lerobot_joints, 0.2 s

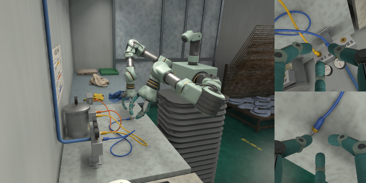R joints 124 27 -140 125 113 -56 173, 405 -165 91, 2 -1 -100, 23 -97 1, 31, tips 0 -24 147, 20 12 147, -21 12 147. L joints 94 57 -74 129 -145 120 113, 483 275 234, 48 6 -88, 4 100 9, 31, tips 0 23 147, 21 -12 147, -21 -12 147. Torso joints 321. Base. Camera 729 1090 608, -28 -92 -29, -96 28 3
{"right_j1.pos": 124.0, "right_j2.pos": 26.8, "right_j3.pos": -140.5, "right_j4.pos": 124.8, "right_j5.pos": 113.5, "right_j6.pos": -55.5, "right_j7.pos": 172.9, "right_grip.pos": 22, "right_thumb_x.pos": 0.0, "right_thumb_y.pos": -23.7, "right_thumb_z.pos": 146.7, "right_index_x.pos": 20.3, "right_index_y.pos": 11.7, "right_index_z.pos": 147.0, "right_middle_x.pos": -20.8, "right_middle_y.pos": 11.9, "right_middle_z.pos": 147.1, "left_j1.pos": 94.3, "left_j2.pos": 57.4, "left_j3.pos": -74.0, "left_j4.pos": 128.7, "left_j5.pos": -145.4, "left_j6.pos": 120.2, "left_j7.pos": 113.1, "left_grip.pos": 22, "left_thumb_x.pos": 0.0, "left_thumb_y.pos": 23.2, "left_thumb_z.pos": 146.8, "left_index_x.pos": 20.7, "left_index_y.pos": -11.9, "left_index_z.pos": 146.9, "left_middle_x.pos": -20.6, "left_middle_y.pos": -12.2, "left_middle_z.pos": 146.8, "t1.pos": 321.4, "forward.pos": 0.0, "left.pos": 0.0, "turn_left.pos": 0.0}

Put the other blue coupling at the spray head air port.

{"right_j1.pos": 123.4, "right_j2.pos": 25.1, "right_j3.pos": -141.8, "right_j4.pos": 124.3, "right_j5.pos": 113.0, "right_j6.pos": -52.7, "right_j7.pos": 173.9, "right_grip.pos": 22, "right_thumb_x.pos": 0.0, "right_thumb_y.pos": -24.5, "right_thumb_z.pos": 146.7, "right_index_x.pos": 20.3, "right_index_y.pos": 11.6, "right_index_z.pos": 147.1, "right_middle_x.pos": -21.4, "right_middle_y.pos": 11.9, "right_middle_z.pos": 146.8, "left_j1.pos": 94.6, "left_j2.pos": 57.6, "left_j3.pos": -74.6, "left_j4.pos": 128.9, "left_j5.pos": -145.0, "left_j6.pos": 119.5, "left_j7.pos": 113.7, "left_grip.pos": 22, "left_thumb_x.pos": 0.0, "left_thumb_y.pos": 23.6, "left_thumb_z.pos": 146.8, "left_index_x.pos": 21.3, "left_index_y.pos": -12.2, "left_index_z.pos": 147.1, "left_middle_x.pos": -20.9, "left_middle_y.pos": -11.9, "left_middle_z.pos": 146.9, "t1.pos": 322.4, "forward.pos": -0.2, "left.pos": 0.0, "turn_left.pos": 0.0}
